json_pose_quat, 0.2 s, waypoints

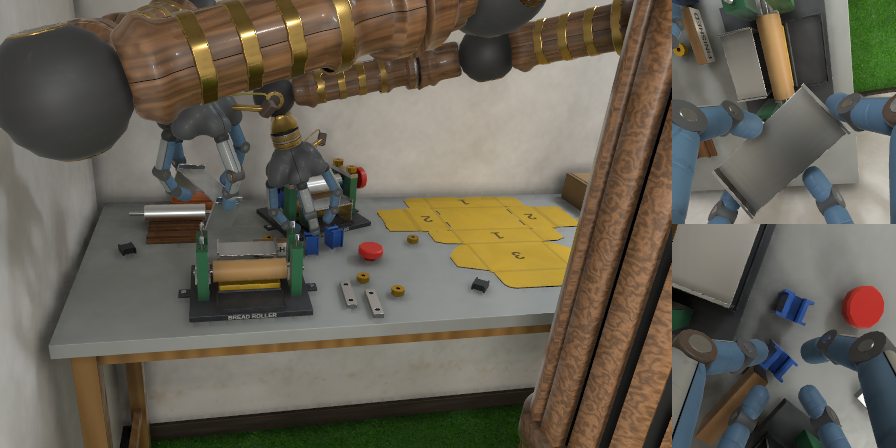R 584 257 78, -5 -30 -95, -99 16 0, 49, tips 0 -34 179, 35 0 178, 0 34 179, -35 0 179. L 448 501 229, 12 -7 -99, -91 -41 -8, 112, tips 0 64 179, 40 0 174, 0 -67 179, -40 0 174. Base. Camera -489 649 594, 84 -35 -41, -36 -93 6
{"right": {"position": [0.584, 0.257, 0.078], "rotation": [0.116, 0.641, -0.753, 0.099], "gripper": 0.049, "thumb": [0.000, -0.034, 0.179], "index": [0.035, 0.000, 0.178], "middle": [0.000, 0.034, 0.179], "ring": [-0.035, 0.000, 0.179]}, "left": {"position": [0.448, 0.501, 0.229], "rotation": [0.005, -0.837, 0.543, -0.070], "gripper": 0.112, "thumb": [0.000, 0.064, 0.179], "index": [0.040, 0.000, 0.174], "middle": [0.000, -0.067, 0.179], "ring": [-0.040, 0.000, 0.174]}, "base": [0.000, 0.000, 0.000]}

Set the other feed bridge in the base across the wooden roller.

{"right": {"index": [0.034, 0.000, 0.178], "middle": [0.000, 0.035, 0.179], "ring": [-0.034, 0.000, 0.179]}, "left": {"position": [0.435, 0.484, 0.226], "rotation": [-0.012, -0.895, 0.434, -0.099], "gripper": 0.097, "thumb": [0.000, 0.048, 0.176], "middle": [0.000, -0.043, 0.175]}}
